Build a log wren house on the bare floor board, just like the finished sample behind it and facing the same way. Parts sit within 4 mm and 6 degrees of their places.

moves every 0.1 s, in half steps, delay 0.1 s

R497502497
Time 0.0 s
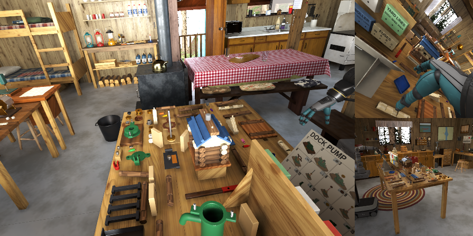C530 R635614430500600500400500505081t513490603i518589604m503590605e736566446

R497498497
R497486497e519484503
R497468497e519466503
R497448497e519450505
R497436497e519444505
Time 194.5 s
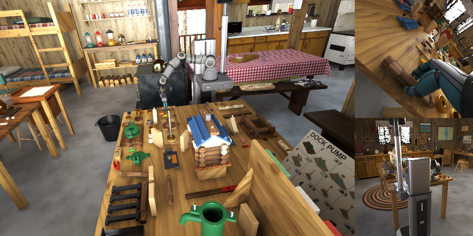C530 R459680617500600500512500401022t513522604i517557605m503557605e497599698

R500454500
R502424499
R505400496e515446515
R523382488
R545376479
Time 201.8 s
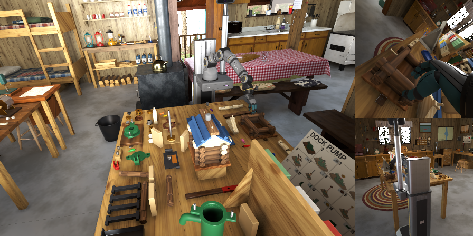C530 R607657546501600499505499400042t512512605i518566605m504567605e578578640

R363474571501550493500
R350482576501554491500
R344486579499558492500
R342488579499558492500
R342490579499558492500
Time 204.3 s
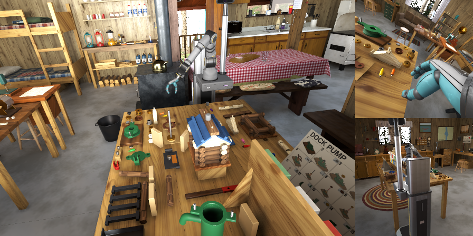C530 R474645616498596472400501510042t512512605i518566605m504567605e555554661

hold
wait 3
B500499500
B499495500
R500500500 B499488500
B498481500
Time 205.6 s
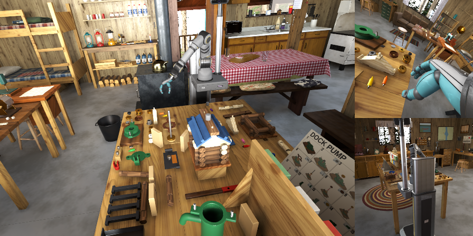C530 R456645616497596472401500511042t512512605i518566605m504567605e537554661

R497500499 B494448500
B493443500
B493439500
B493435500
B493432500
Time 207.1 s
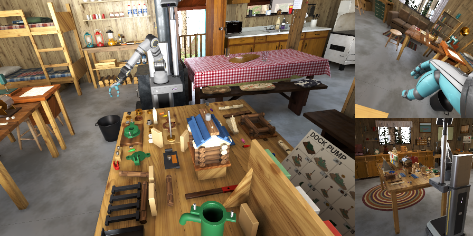C530 R348645614497596472401500511042t512512605i518566605m504567605e429554659

B492428500
B492431500
B493435500
B493439500
B493443500
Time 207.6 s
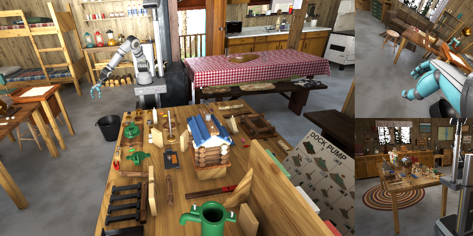C530 R316645613498596472401501511042t512512605i518566605m504567605e395554658

B494447500
B495451499
B495457499
B496463500
B497469500
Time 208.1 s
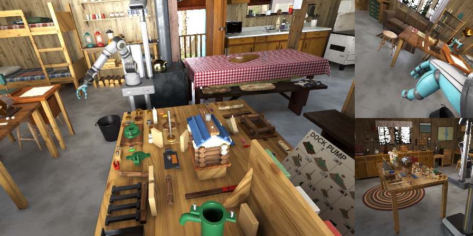C530 R290645613498596472401501511042t512512605i518566605m504567605e370554658

B497474500
B498481500
B499487500
hold
B499497502
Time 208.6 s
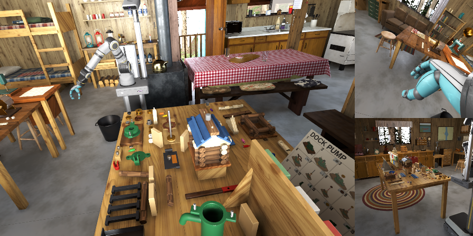C530 R280645613498596472401501511042t512512605i518566605m504567605e361554658

B500496508
B500491515
B500486522
B500481529
B501477536
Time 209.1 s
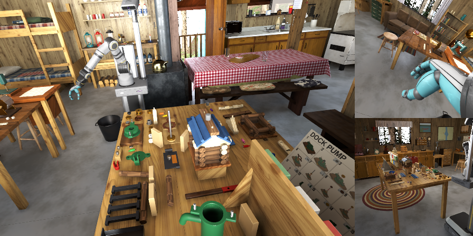C530 R281645607499596472400500505042t512512605i518566605m504567605e359554657

B501473542
B501470549
B502466555
B502462561
B502458566
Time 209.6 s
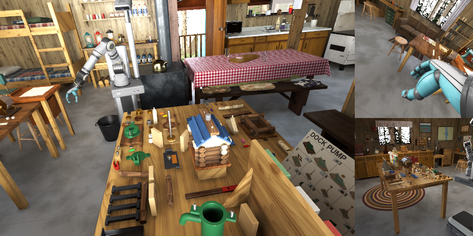C530 R284645590504596472401500487042t512512605i518566605m504567605e352554653

B503455571
B504453575
B504451579
B504449582
B504446585
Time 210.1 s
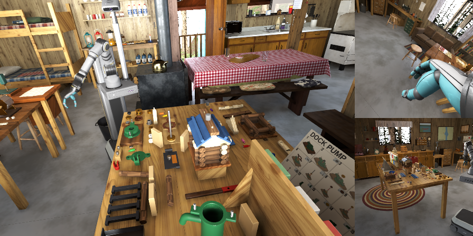C530 R295645566511596474408500461042t512512605i518566605m504567605e344554645

B504445587
B504444589
B504444590
B505444590
B505444590
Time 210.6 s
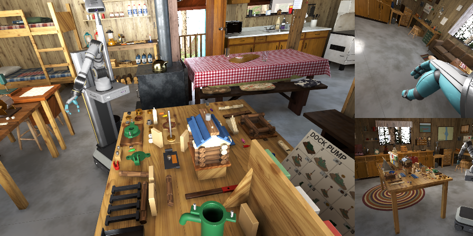C530 R314645543519596479425500434042t512512605i518566605m504567605e337554633

B505444589
B504445588
B504446586
B504448583
B504450580
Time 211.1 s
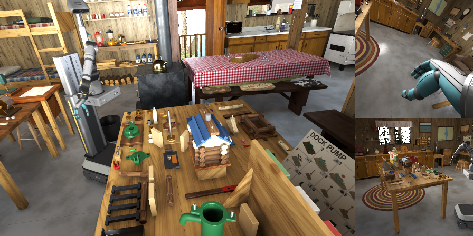C530 R337645529524596485446500416042t512512605i518566605m504567605e334554620

B503452576
B503455572
B503458567
B502461562
B502464557
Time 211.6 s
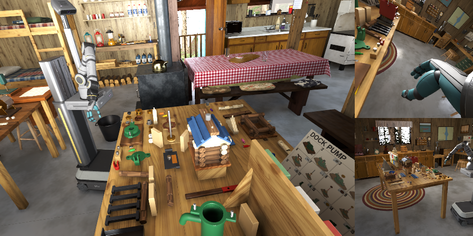C530 R362645521527596492469500405042t512512605i518566605m504567605e335554609

B501468551
B501472545
B501476538
B501481531
B500485524
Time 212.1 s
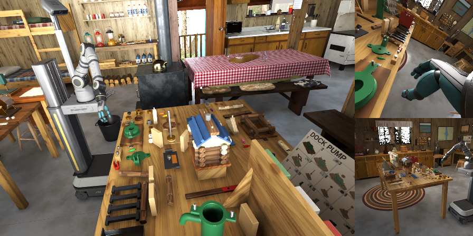C530 R378645520528596496485500401042t512512605i518566605m504567605e336554603

B500490517
B500494509
hold
hold
hold
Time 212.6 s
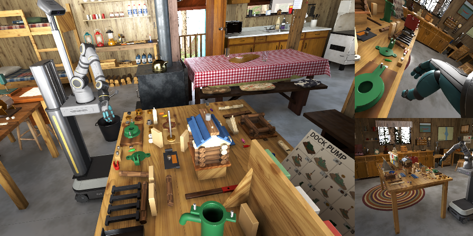C530 R382645520528596497489500401042t512512605i518566605m504567605e337554602

B500498500
B502490500
B505477501
B508464501
B510453501
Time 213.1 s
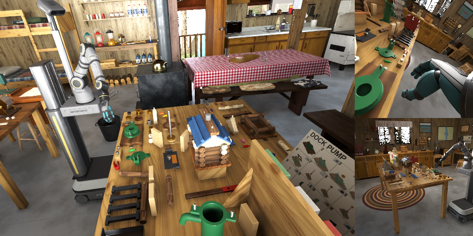C530 R384645515528596497490500401042t512512605i518566605m504567605e340554594

B511444501
B512438502
B513434502
B514433502
B514435502
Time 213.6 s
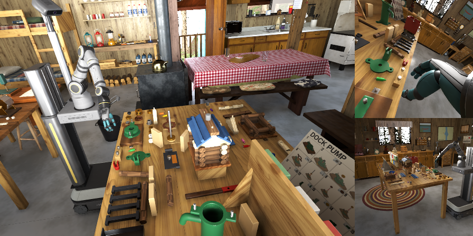C530 R395645483528596498490500400042t512512605i518566605m504567605e350554564

B512440502
B510448501
B509458501
B507469501
B504482501
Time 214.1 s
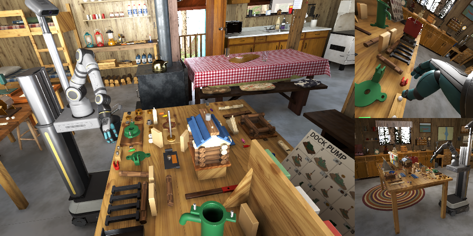C530 R404645460528596498491501400042t512512605i518566605m504567605e358554540

hold
hold
hold
hold
hold
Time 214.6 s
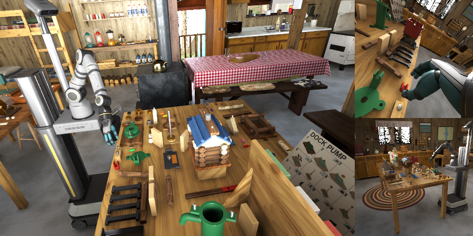C530 R405645458528596498491500400042t512512605i518566605m504567605e359554539

hold
R511508489
R522518475
R537532458
R547540447500502500500
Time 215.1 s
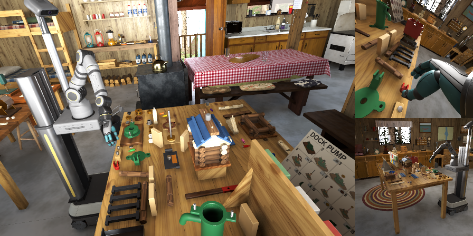C530 R407647455528596498491500400042t512512605i518566605m504567605e362556536

R555550435
R561556429
R562558426
R561556429
R554548438499502498500
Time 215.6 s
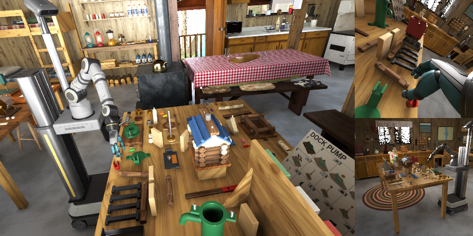C530 R419658442527596498490501401042t512512605i518566605m504567605e372569524

R547542447
R537532458
R528526469
R517514480
hold
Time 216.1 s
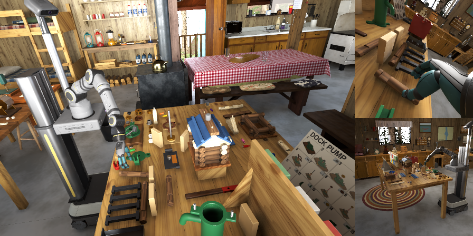C530 R426665433528596498489501401042t512512605i518566605m504567605e375579516

hold
hold
R500500500
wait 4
R499498498
hold
hold
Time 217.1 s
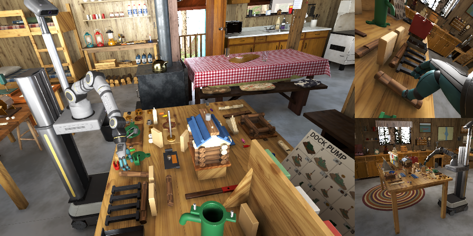C530 R426665433528596497489500401042t512512605i518566605m504567605e376580516

hold
hold
R501520502
R501542502498502501500
R501564502
R500574500
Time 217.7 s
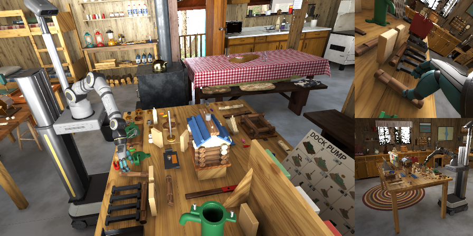C530 R426670433528596497488500401042t512512605i518566605m504567605e377583516

R500568500
R500558500
R501536502
hold
hold
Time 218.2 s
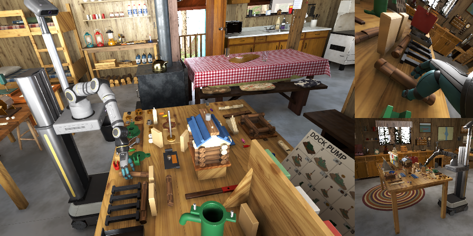C530 R426680433528596496488500401042t512512605i518566605m504567605e380590515

R500502500
hold
hold
Rt500507499i500495500m500495500
hold
Rt500506500m500495500
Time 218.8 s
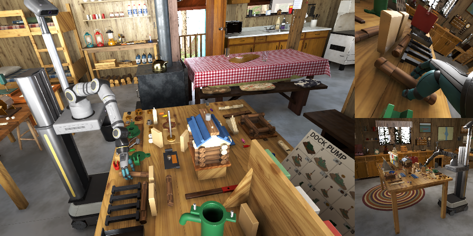C530 R426680433528596496488500401034t512516604i518563605m504563605e380590515

Rt500504500i500496500m500495500
Rt500503500i500496500m500495500
Rt500504500i500496500m500495500
Rt500504500i500496500m500495500
Rt500499500i500496500m499500500
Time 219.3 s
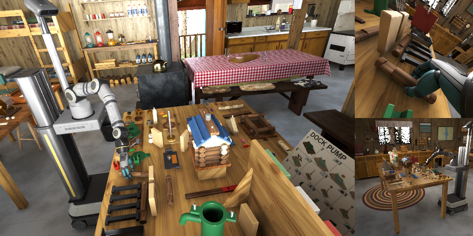C530 R426680433528596496488500401024t512520605i518557605m504557606e380590515

Rt500502500i500499500m500499500
Rt501509498i500497499m500498499
Rt502515496i499494498m500495498
Rt501516496i499492498
R500488500i499491498m500494498
R500470500
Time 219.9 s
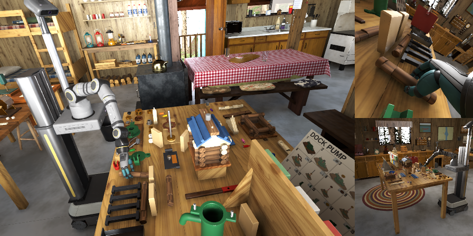C530 R426680433528596496488500401022t513522604i517557605m503557605e380590515

R500446500i500490497
R498426501
R500406500
R499388503
R498376512500498500500
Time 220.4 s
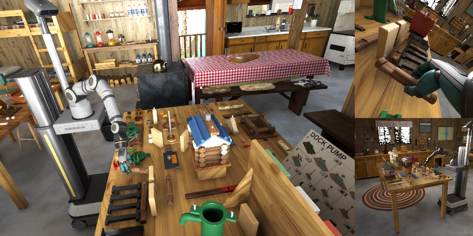C530 R426668433528596496488499401022t512522604i518556605m503557605e377581517

R493368529500492500500
R485378556502484499500
R477404585503478501500
R473436607503472501500
R472466614501470502500
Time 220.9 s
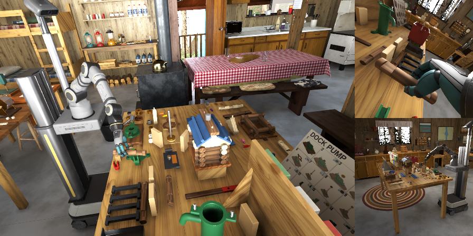C530 R424645442528596499496500400022t512522604i518556605m503557605e366563525

R473486607501472502500
R476496593501476502500
R484502570503482501500
R490502543502488499500
hold
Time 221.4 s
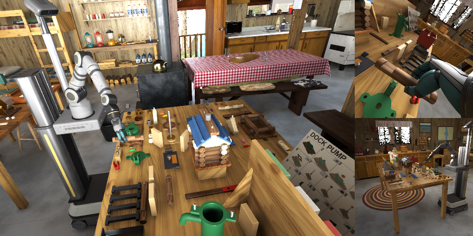C530 R419643460528596503513500401022t512522604i518556605m503557605e358554534

hold
hold
hold
hold
B498506500
B494517500
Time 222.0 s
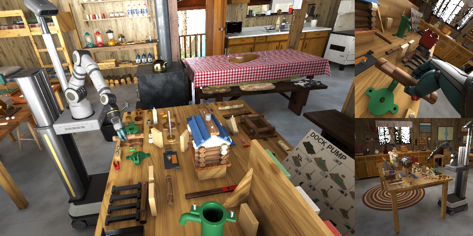C530 R419643462528596504515500401022t512522604i518556605m503557605e357554535

B489530499
B485541499
B482550499
B479557499
B477562499
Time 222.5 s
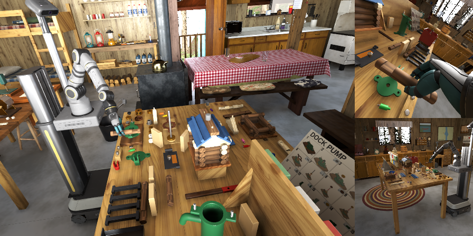C530 R409643479528596504514500401022t512522604i518556605m503557605e346554554

B477564499
B478563499
B479559499
B480553499
R501500497 B483545499
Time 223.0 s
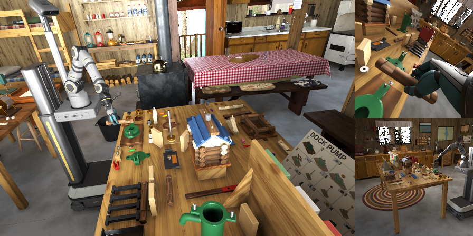C530 R393643509528596504514500401022t512522604i518556605m503557605e331554583

B488535500
B492522500
B496510499
B499504496
B501505491
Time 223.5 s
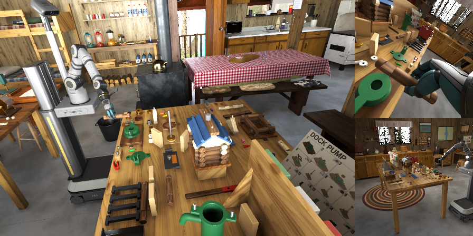C530 R387643520528596504514500401022t512522604i518556605m503557605e326554593

B501510484
B500515476
B500520469
B501524462
B501528456
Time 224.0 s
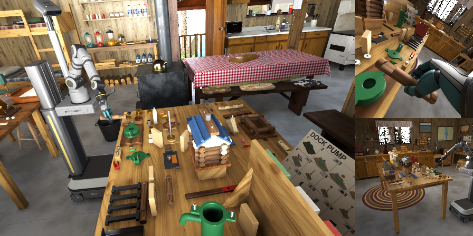C530 R379643519528596502506500400022t512522604i518556605m503557605e324554597

B502532449
B502536443
B502540438
B502543433
B503545428
